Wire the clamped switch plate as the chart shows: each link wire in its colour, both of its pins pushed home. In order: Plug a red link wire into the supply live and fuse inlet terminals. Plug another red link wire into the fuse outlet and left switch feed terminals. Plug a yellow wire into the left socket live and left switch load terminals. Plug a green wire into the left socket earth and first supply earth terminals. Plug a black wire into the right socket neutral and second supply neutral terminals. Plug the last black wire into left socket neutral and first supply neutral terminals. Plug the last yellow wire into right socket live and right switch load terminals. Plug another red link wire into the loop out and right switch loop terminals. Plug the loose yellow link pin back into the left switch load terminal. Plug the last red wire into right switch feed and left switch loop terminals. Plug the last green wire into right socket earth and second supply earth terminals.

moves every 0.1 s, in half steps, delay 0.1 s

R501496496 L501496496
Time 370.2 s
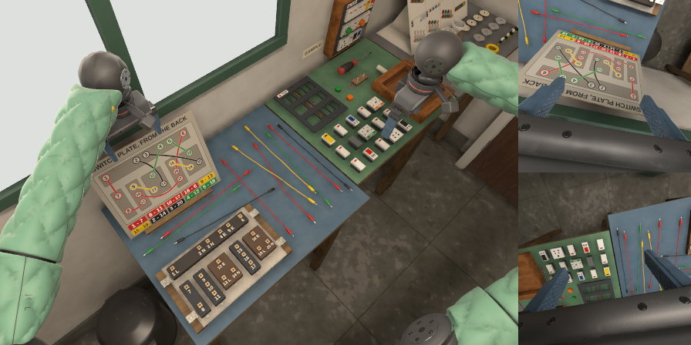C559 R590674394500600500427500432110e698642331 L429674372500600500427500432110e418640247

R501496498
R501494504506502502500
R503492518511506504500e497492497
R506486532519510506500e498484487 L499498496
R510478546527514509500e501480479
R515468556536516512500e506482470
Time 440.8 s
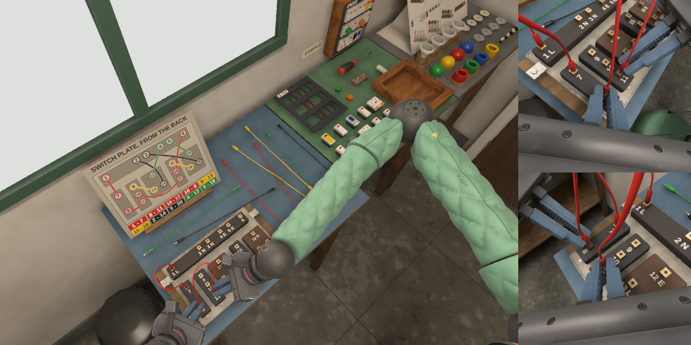C559 R474739303431570482474500597008e602677398 L465739294525570566593500464008e429664139

R502506499 L502506501
R502512499 L504512501e494514513
R502516501 L504516501e494522513
R502518501 L504518501e493518515
R500516500 L504516501e493510515
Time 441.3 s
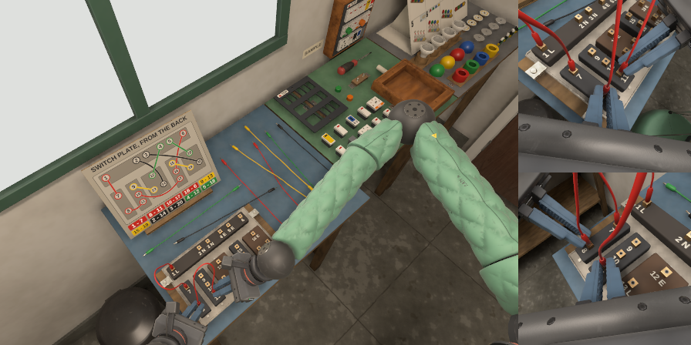C559 R474741303431570482474500597008e602679398 L465741294525570567593501464008e429667139

R500516500 L503514503
R500518500 L503516503
L503518503
hold
R502518501 L502518501
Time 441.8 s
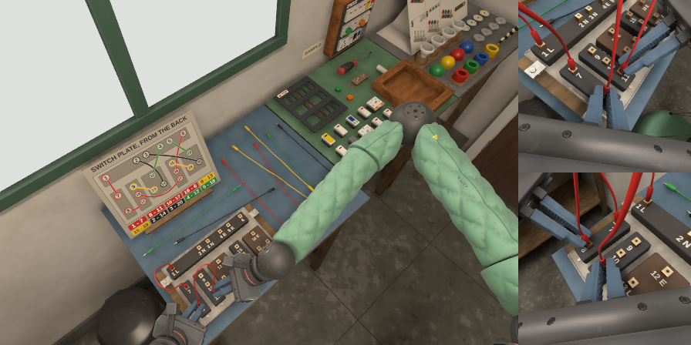C559 R474741303430569482474500597008e602680398 L465741294525569568593501464008e429668138

L502516499
R504514499 L502512499
R504508499 L502506499494500500500
R502502501 L502500499
hold
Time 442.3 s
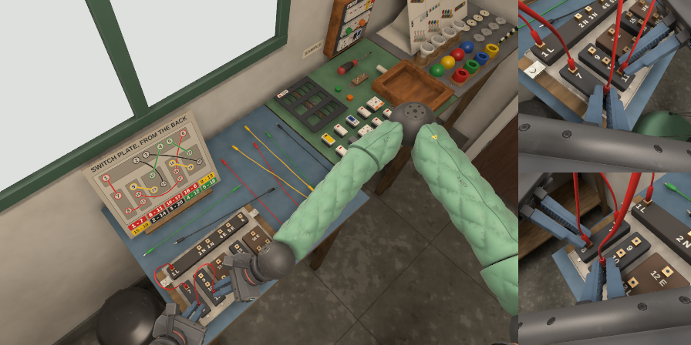C559 R474741303430569481474500597008e602680398 L465741294526569567593500464008e429668138

hold
hold
hold
R502506499 L504506501
R502512499 L504510501
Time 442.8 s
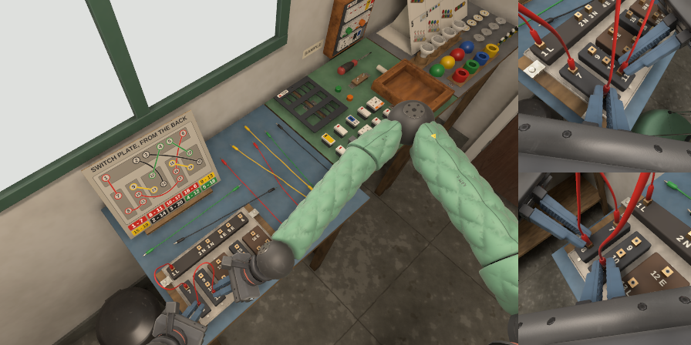C559 R474741303431570482474500597008e602679398 L465741294526570567593500464008e429668139

R502514499 L504512501
hold
R502508499 L504506501
R503502497e489488496 L504502501
Re487484496 L504500499
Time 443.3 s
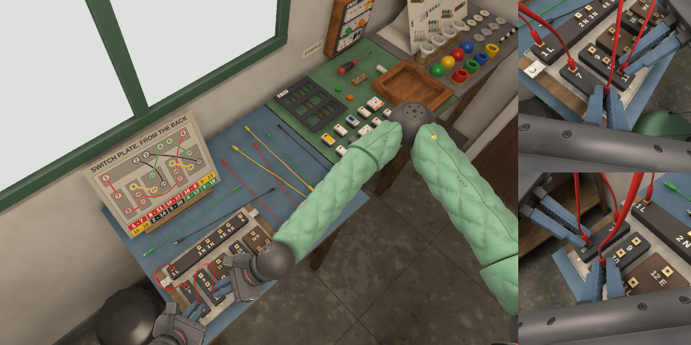C559 R474741303431570482475500597008e602680398 L465741294526570567593500464008e429668139

Le496496513
hold
L504500501
R504496499500500500500
hold
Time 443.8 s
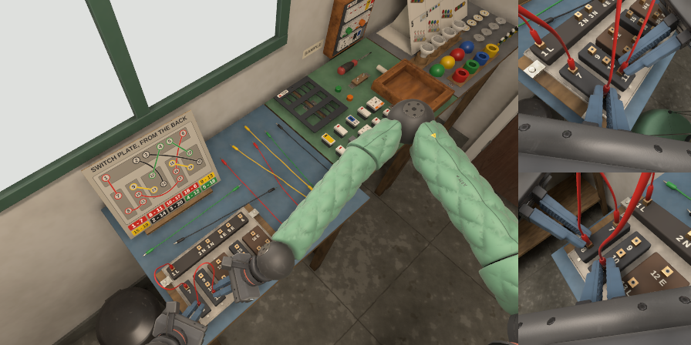C559 R474741303431570482475500597008e602678398 L465741294526570566593500464008e429667139

hold
hold
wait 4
R504496499500500500510 L504500499500500500510
hold
hold
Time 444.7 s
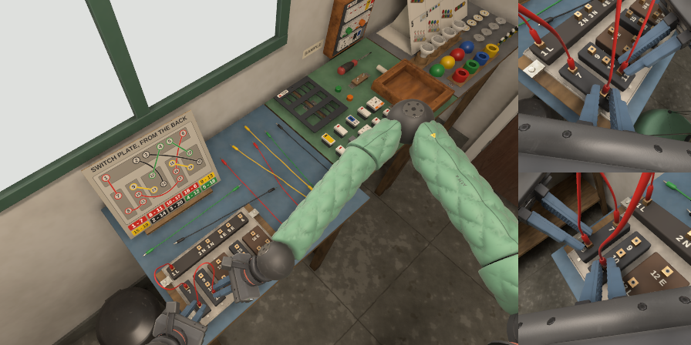C559 R475741303431570482475500597018e602678398 L465741294526570566593500464018e429667139

R502498501
hold
R506492500 L499490496
R516484501 L497480489
R528468504 L495464475
R541452508e534462511 L492450464
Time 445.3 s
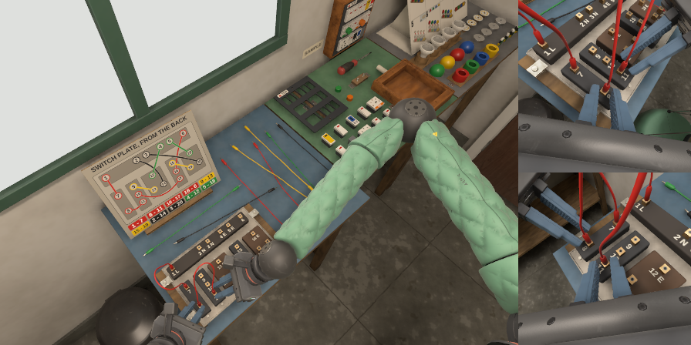C559 R477738303431571482475500597018e604676399 L464738292526570566593500464018e430668135

R550436513 L487436454
R557428513 L482426449
R557428518500500492500 L479418458495506503500
R552436520503500484500e536416498 L479410481488512505500
R547446525506502475500 L481406509483520507500e480454544
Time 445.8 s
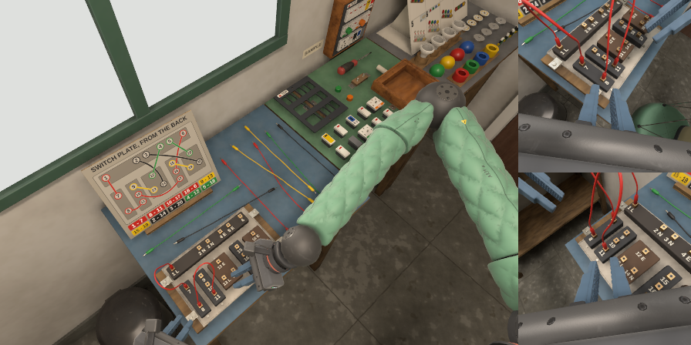C559 R491721307435574483475500597018e617660401 L459719282527573563592500460018e437669122

R545460530509504465500 L482410530478526510500
R547474539510504459500 L487418550477532514500
R552486547512506455500 L492430567474536517500
R558498557510510453500 L503450580475540520500e461412655
R560508564509512450500 L511468593477542522500e469414670
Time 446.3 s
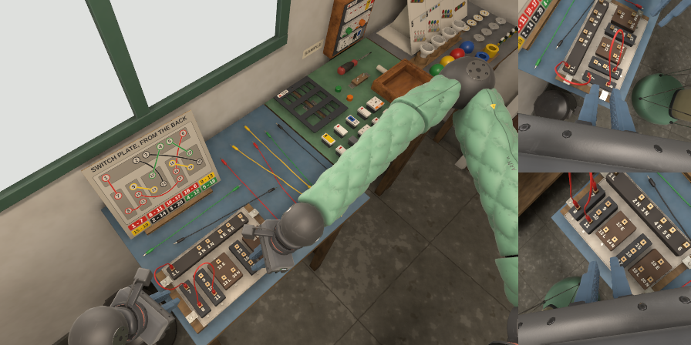C559 R503716318464593493480500598018e621641398 L455701295531587537577500436018e428650149

R561518569508516452500 L517488601481544521500e478432675
R563524576508520454500 L523506610483546520500e485448684
R563530580505524457500 L527522611488548519500e493468680
R565534583502528461500 L531536612491548516500e500484676
R564538584500532465500 L533548611494548513500e507502669
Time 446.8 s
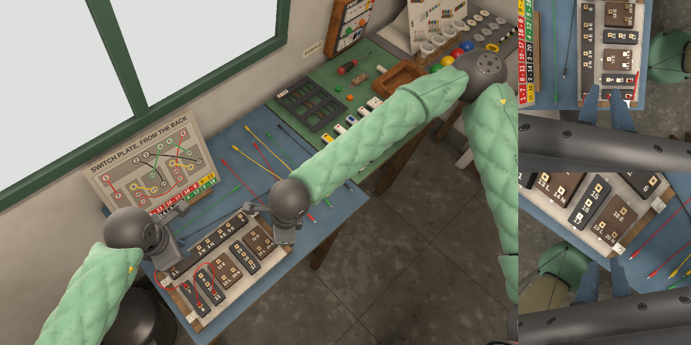C559 R518723338501600499498501600018e624638398 L460703323526596513544500410018e425637192

R565540587499536468500 L533558611496548511500e512518667
R565542587497538474500 L534564609500550508500e515532655
R564542584498540479500 L533570604500550506500e519544648
R560540579497540482500 L533572598501548502500e524554639
R556540578495540484500 L531574595502546501500e529560632
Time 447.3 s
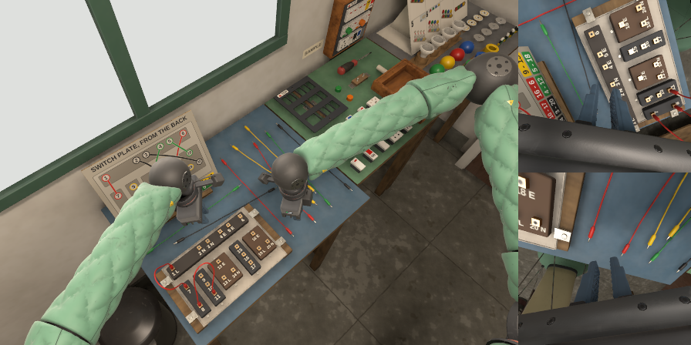C559 R534734360522597492532500595018e637643401 L468721350523597500502499400018e429643228

R551538572494538486500 L529574588502544499500
R547534567495536488500 L526570579501540498500
R538528553497532491500e524526505 L522560565501534498500
R531522541496526493500e520520504 L518546551501528498500
R518512524499516496500 L511528531502518499500
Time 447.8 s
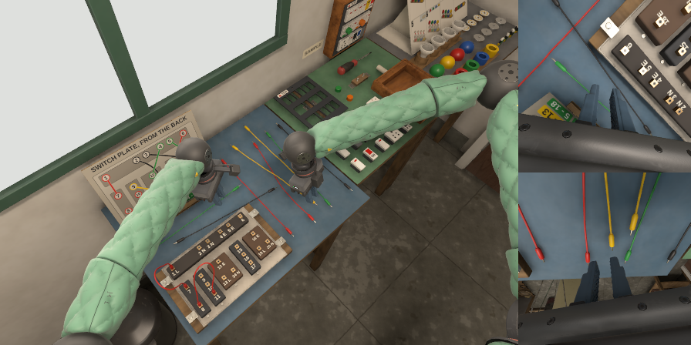C559 R544743376528594479559501581018e648649402 L475738370523597492469499405018e437656253

L505512512502508501500
L498498499502502501500
R499496498500500500500
hold
R502504499492502491500
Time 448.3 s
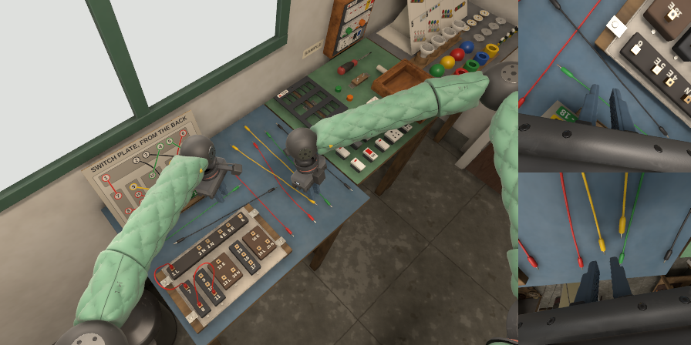C559 R546744377528594478561500579018e650650402 L475739372523597492465500406018e438657255

R501514496482502476500 L501498498
R501526496473504465500
R499532496470504462500
R501530496473504467500
R501524496478502475500e435540501
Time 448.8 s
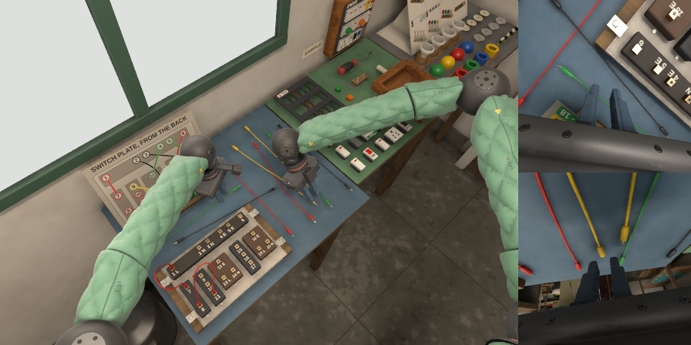C559 R546750377550576459564500577018e636658403 L475740372523597491465500406018e438657255

R503516497488500486500e452528500
R503512497495500494500e471518499
R501506496
R499500496502500501483
hold
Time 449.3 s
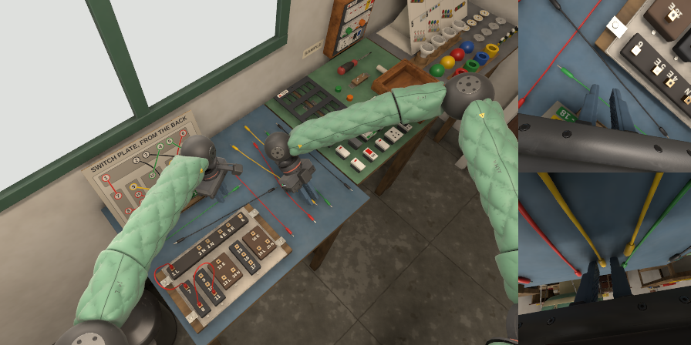C559 R546753377555570455564500577018e631660403 L476739372523597492465500406018e438657255

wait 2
R501500498
R501492498
R501480498
R499468496505500506500 L503498503501502502500
R500464492512500514500 L509498513502504507500
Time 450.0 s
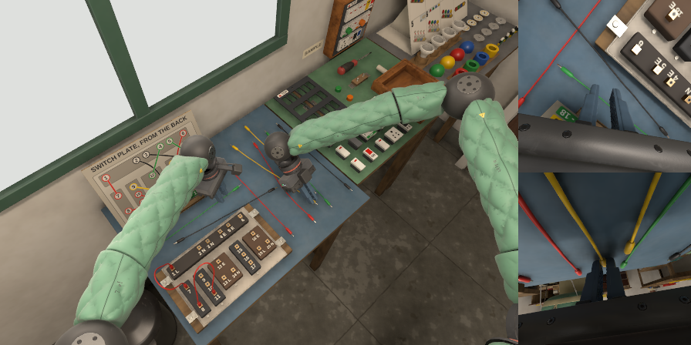C559 R546751377554571455564500577008e633658403 L475740372523597492465500406018e438657255

R501468490522498525500 L514498523503506509500
R504472489527496533500 L517498532506510514500
R502476486531494541500 L519500541507512517500e536500555
R500482485535494544500 L523502549509514517500e542496561
R500486485537490549500 L525504554511514520500
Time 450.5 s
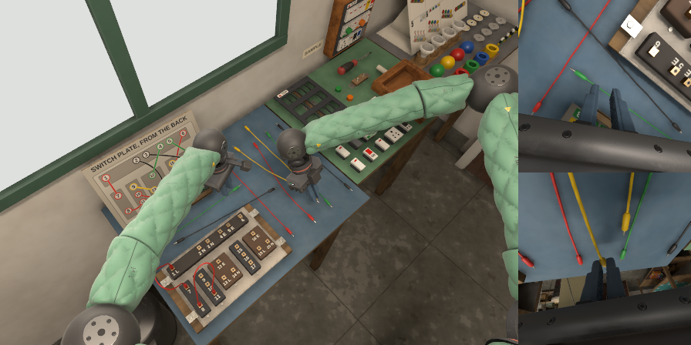C559 R547745375533591474561500579008e649651402 L479740381512599494458500409018e444654265

R500490485538486553500e573492493 L527504556512516522500
R500492487537482555500e580502493 L527502556512516522500
R500494485535476557500e582518492 L528502559514516521500
R500496485529472555500e585536490 L527502556514516521500
R498496487525468554500e591546488 L529502557514516521500
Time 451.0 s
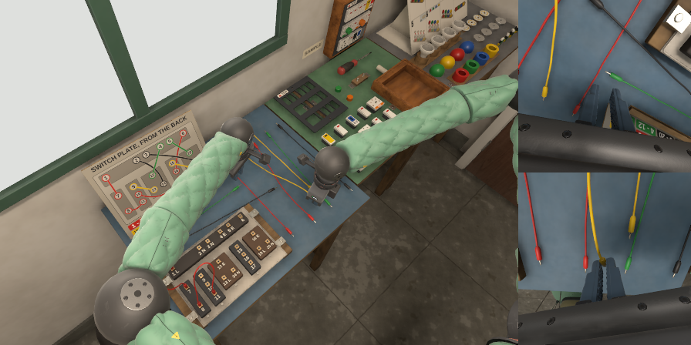C559 R547743372488599507548500588008e672652400 L486742396493600504445500416018e455650277

R498498487522464553500e596554486 L527502556515516519500
R498498487518462551500e594558481 L525502554516514517500
R498500487513464548500 L521500548514512515500
R497502489508466542500 L521502540512512514500
R499508489506470535500 L517500534511510512500
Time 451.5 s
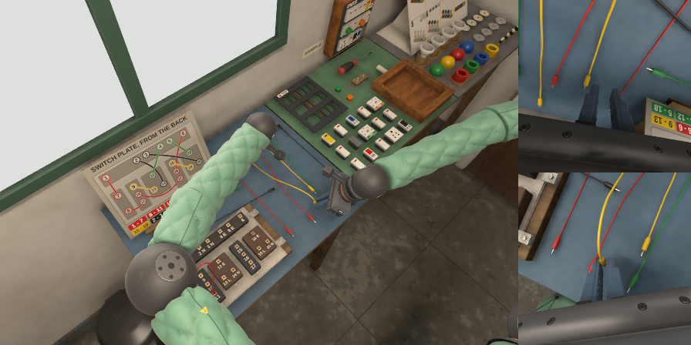C559 R546744369444582510518500598008e695665395 L493743410479596518435500424018e465649287

R499514491504474528500 L513500527510508509500
R500514494501482517500 L507498517506506506500
L503498505
L501496498
hold
